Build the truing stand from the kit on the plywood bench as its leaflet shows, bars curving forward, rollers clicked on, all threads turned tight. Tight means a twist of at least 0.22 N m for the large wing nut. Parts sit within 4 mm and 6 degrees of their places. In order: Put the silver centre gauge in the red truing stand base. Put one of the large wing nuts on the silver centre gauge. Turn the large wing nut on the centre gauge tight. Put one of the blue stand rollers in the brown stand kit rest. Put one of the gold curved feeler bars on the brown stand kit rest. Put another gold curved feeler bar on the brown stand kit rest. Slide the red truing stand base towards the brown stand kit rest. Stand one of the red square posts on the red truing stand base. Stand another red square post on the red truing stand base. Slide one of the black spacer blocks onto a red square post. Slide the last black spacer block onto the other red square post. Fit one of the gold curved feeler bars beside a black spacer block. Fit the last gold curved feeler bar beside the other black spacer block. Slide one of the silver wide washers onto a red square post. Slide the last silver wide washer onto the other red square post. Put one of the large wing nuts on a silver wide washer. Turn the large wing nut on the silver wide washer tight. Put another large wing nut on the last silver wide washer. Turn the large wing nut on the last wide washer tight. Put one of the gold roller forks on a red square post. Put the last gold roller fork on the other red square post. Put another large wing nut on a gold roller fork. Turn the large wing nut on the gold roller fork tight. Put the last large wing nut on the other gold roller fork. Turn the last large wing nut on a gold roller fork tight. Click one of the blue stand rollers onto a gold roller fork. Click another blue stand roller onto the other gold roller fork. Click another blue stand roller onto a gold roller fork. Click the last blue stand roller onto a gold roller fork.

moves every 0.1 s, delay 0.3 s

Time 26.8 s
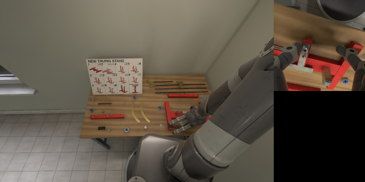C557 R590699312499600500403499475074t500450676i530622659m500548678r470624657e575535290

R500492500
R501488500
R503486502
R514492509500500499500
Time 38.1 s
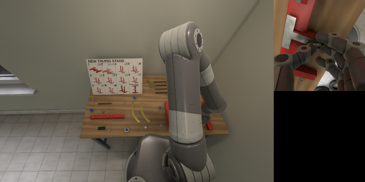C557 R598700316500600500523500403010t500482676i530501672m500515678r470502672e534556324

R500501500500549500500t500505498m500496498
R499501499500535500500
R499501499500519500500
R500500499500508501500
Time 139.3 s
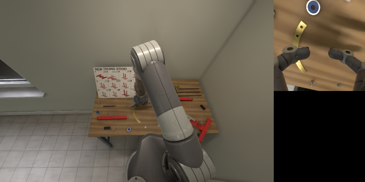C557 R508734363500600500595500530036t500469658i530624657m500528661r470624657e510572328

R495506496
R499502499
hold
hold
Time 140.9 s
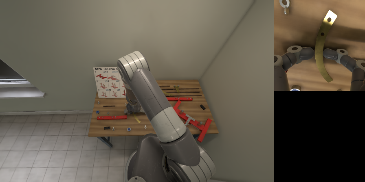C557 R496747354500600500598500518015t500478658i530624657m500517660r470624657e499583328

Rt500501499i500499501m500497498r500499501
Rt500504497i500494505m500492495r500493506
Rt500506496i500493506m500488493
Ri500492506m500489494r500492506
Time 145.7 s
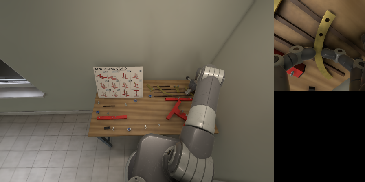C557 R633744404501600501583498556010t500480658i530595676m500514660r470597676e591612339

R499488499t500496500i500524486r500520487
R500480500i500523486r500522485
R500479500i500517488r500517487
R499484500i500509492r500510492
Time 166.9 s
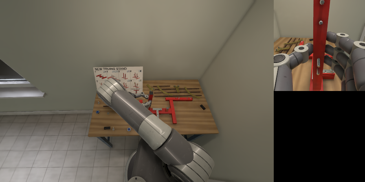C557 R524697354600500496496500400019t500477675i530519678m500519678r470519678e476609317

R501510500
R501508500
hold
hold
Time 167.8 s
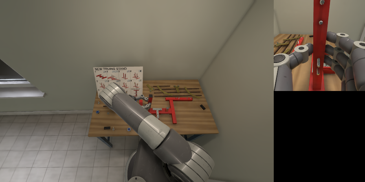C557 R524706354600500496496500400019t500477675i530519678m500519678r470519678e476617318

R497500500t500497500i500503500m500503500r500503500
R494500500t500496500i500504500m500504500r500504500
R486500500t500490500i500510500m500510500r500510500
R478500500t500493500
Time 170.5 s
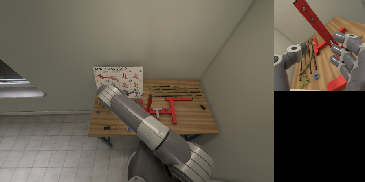C557 R510702363598513488482571432052t500461676i530537678m500537678r470537678e475618317

R521493522541515502500
R522495521540516502500
R524496520540517502500e523479515
R526497518539518502500
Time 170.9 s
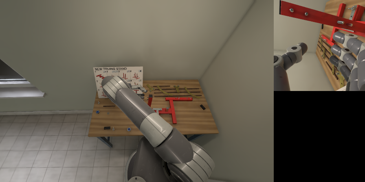C557 R516699373595525482473596492052t500461676i530537678m500537678r470537678e482610323

R528499517538520502500
R529500515538522502500
R530501514537523502500
R532502512536525502500
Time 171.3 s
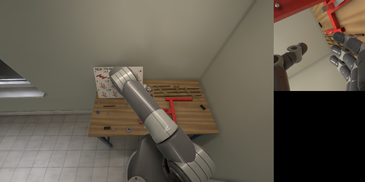C557 R526698381589540478478581555052t500461676i530537678m500537678r470537678e491603329

R533505510535526503500
R534506509534527503500
R535507507533529502500
R536508505532531502500
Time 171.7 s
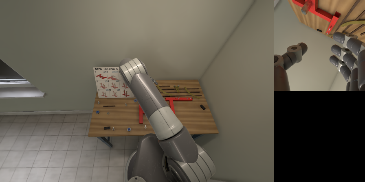C557 R539699387580555474505537593052t500461676i530537678m500537678r470537678e501595334

R536509504530532503500
R537510503528533504500
R537511501527534504500
R537512500526535503500
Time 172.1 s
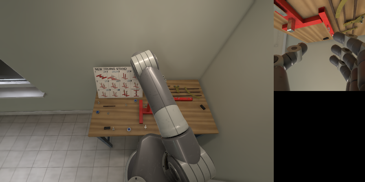C557 R555703390566570473546490588052t500461676i530537678m500537678r470537678e512587336

R537513498524536504500
R537514497522537505500
R538514496521538505500
R537515495519539505500
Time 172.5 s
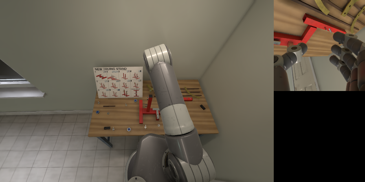C557 R570708391549583474583464543052t500461676i530537678m500537678r470537678e524582338

R536516494517540505500
R535517495515540506500
R532517494514540507500
R530516493512541508500e545502498
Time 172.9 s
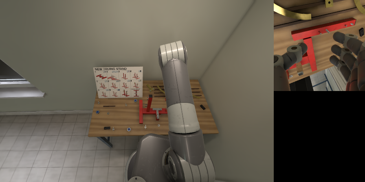C557 R586715389530593479592466478052t500461676i530537678m500537678r470537678e539580340

R527515493510541509500e545504497
R524515495509540509500e541506496
R517514496507536509500e534506495
R510511496505530508500e527506496
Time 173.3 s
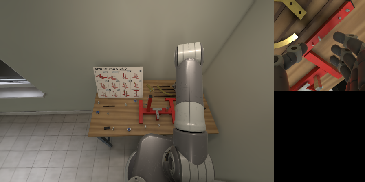C557 R600723387509599487561484423052t500461676i530537678m500537678r470537678e557581341

R504507498503521506500e519503496
R501504499502514504500e512502498
R500502500501507502500
hold
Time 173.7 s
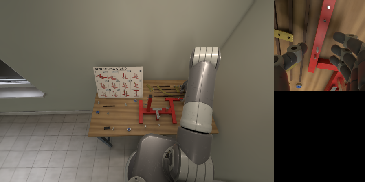C557 R608728385492600497512498401052t500461676i530537678m500537678r470537678e571584339

hold
hold
R498512499t500505500i500495500m500494500r500495500
R496523499500500501500
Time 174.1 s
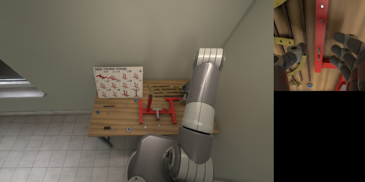C557 R608730385488599500499500400052t500461676i530537678m500537678r470537678e574585338

R496524499i500495500m500494500r500495500
R497518500501500500500t500505500i500495500m500494500r500495500
R497512499t500505500i500495500m500494500r500495500
R499506499t500505500i500495500m500494500r500495500
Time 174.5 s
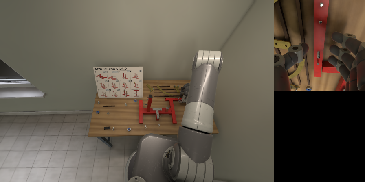C557 R607736385487599500499499400044t500465676i530533678m500532678r470533678e575589339

R500503500t500505500i500495500m500494500r500495500
Rt500505500i500495500m500494500r500495500
Rt500505500i500495500m500494500r500495500
Rt500504500i500495500m500494500r500495500
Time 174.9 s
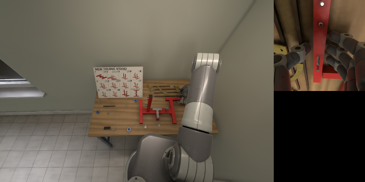C557 R606741385488599500499500400032t500470676i530527678m500525678r470527678e576593340

Rt500504500i500495500m500499499r500495500
Rt500499500i500495500r500495500
Rt500499500i500495500m500500499r500499500
Rt500509497i500496498m500493498r500495498
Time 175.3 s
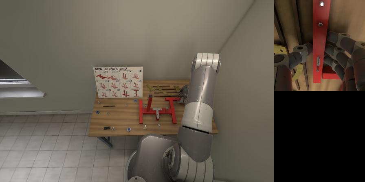C557 R606741385488599500499500400022t500475676i530522678m500520679r470521678e576593341

Rt500520493i500492497m500488497r500491497
Rt500527489i500488495m500485495r500487495
hold
R500499500i500487495m500485495r500487495
R500497500
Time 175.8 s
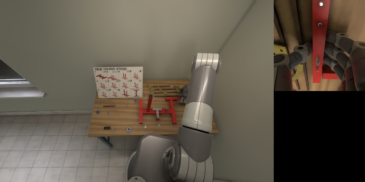C557 R606741385488599500499500400019t500476676i530519678m500519678r470519678e576593341

R500493500
R500487501500499501500
R498477507502493503500
R497468515504485505500
R493460519507474507500
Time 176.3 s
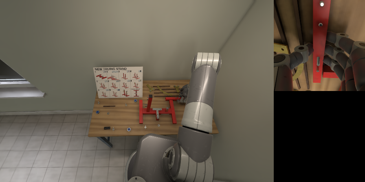C557 R606739385487599500499500400019t500477675i530519678m500519678r470519678e575592340

R489456518510465509500
R486455511512462510500
R484458502513462511500
R483462494515462511500
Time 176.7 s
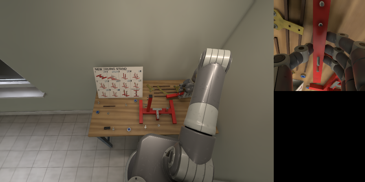C557 R603725391479598503529509405019t500477675i530519678m500519678r470519678e579585336

R483464488516463512500e532483471
R482466483518464513500
R483469480520465514500
R482472476521467515500
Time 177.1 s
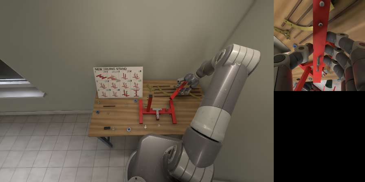C557 R596707392462592506573534440019t500477675i530519678m500519678r470519678e589574327

R482475474522468516500
R482479473524469516500
R483482472526471517500
R483485471527474518500
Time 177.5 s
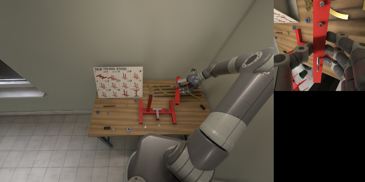C557 R588694382442581508581559496019t500477675i530519678m500519678r470519678e603569313

R484488471529475519500
R484492472531477519500e540537468
R485496473531480519500e539545468
R486500475532482520500e535553471
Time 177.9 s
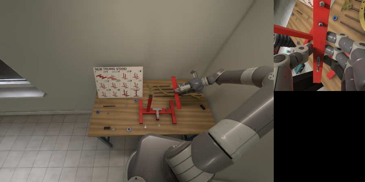C557 R580686370422562507555564553019t500477675i530519678m500519678r470519678e617572299

R488504478533484520500
R491507484531488517500
R493509489527491515500
R495509493520494511500
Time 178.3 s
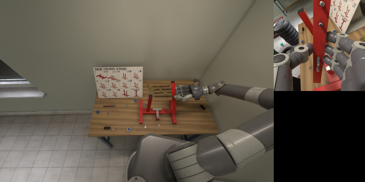C557 R573685359406535505518537591019t500477675i530519678m500519678r470519678e633590285

R498507497513497508500
R499503499507498504500
hold
hold
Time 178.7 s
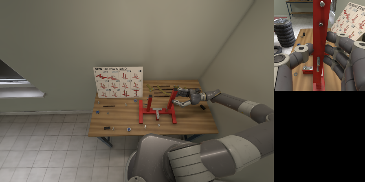C557 R571688355401515502503503600019t500477675i530519678m500519678r470519678e640612278

R500500500
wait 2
R500501499500501501500
R500503498500502501500
R500504498
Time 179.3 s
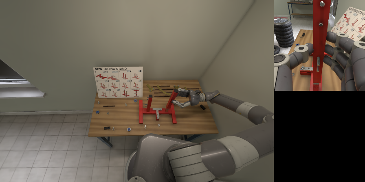C557 R571689355401512501501500600019t500477675i530519678m500519678r470519678e640617278

R500503499
R500505500
R500508500i500488496m500484494
R500512500
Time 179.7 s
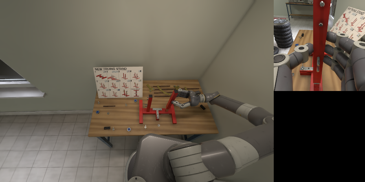C557 R571690354401512503503500600019t500477675i530519678m500519678r470519678e641618277

R500516500
R499517500
R499517500
R500515499
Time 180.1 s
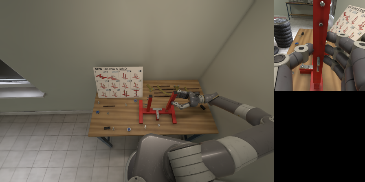C557 R571694354401512503503500600019t500477675i530520678m500519678r470519678e640621278

R500513499
R500511500
R500508500
R500504500
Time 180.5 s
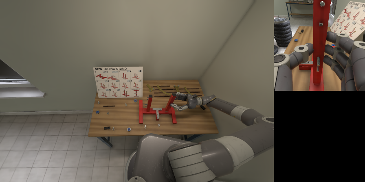C557 R571702354401511503503500600019t500477675i530520678m500519678r470519678e640626280

hold
hold
Rt500512496i500494498m500492497r500493498
R501500500t500500501i500499500m500499500r500499500
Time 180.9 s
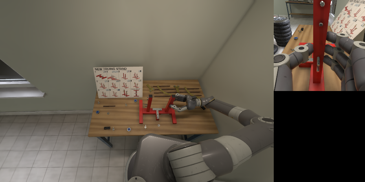C557 R571706354401511503503500600019t500477675i530519678m500519678r470519678e639629281

Rt500499500i500501500m500501500r500501500
R501500500t500498500i500503500m500503500r500503500
R503500499t500497499i500504500m500504500r500504500
R506500499t500492500i500509500m500509500r500509500
R514498500t500491500i500510500m500510500r500510500
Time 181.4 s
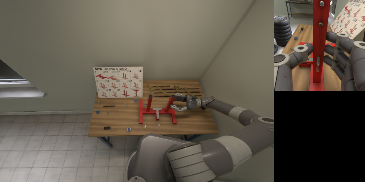C557 R571706354401512503503500600022t500475676i530521679m500520678r470520678e639629281

R522497500t500494500
R525497499
R522498499
R514498500
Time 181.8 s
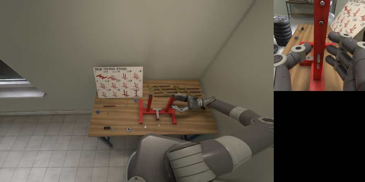C557 R574705354401512503503500600036t500469676i530529678m500528678r470528678e639629281

R507499500
R503500500
hold
hold
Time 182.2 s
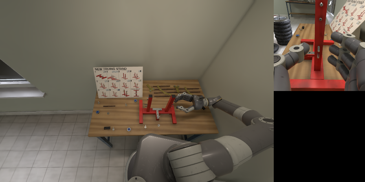C557 R583704354401512503503500600042t500466676i530532678m500532678r470532678e639629280

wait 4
R499500500
hold
hold
hold
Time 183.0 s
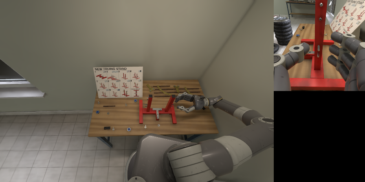C557 R584704354401512503503500600042t500466676i530532678m500532678r470532678e639629281

Rt500497501i500505501m500503501r500505501
Rt500484505i500520503m500517504r500520503
Rt500461505i500552501m500537504r500552501
Rt500448500i500580482m500544500r500580482
Rt500456495i500560482m500541495r500560482
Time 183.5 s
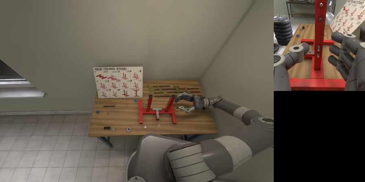C557 R584704354401512503503500600046t500465676i530535679m500534679r470535679e639629281

Rt500474494m500525495r500532484
Rt500488496i500515489r500516489
Ri500512491r500512491
hold
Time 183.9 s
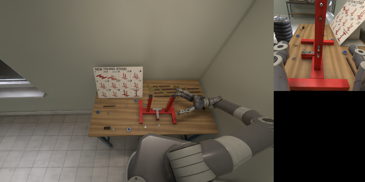C557 R584704354401512503503500600145t500415679i530611668m500583680r470611668e639629281

R505499500502501494500t500507500m500492500
R514499500505503485500t500511500m500488500
R524501500509502474500t500511499m500489499e505453483
R529506502513501465500t500509499m500490499e502443482
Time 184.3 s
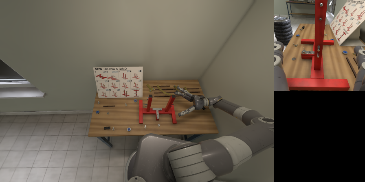C557 R584704354401513503503499600152t500408676i530623659m500590678r470624657e639629281

R533511507515498461500t500507499m500489499e496440488
R537514511515495460500t500507500m500488500e491445498
R541518514514490460500t500507499m500487500e487453508
R546521516513486460500t500507500m500487501
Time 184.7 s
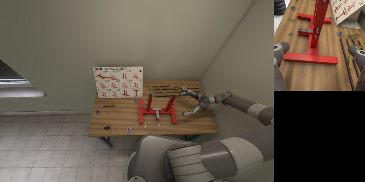C557 R595707355415551511502482598129t500422676i530623659m500574678r470624658e641611274

R550523517512482463500t500508500m500487501
R553523517509479466500t500508500m500488500
R556524515507475468500t500509500m500489498
R557524511505472471500t500509500m500488492
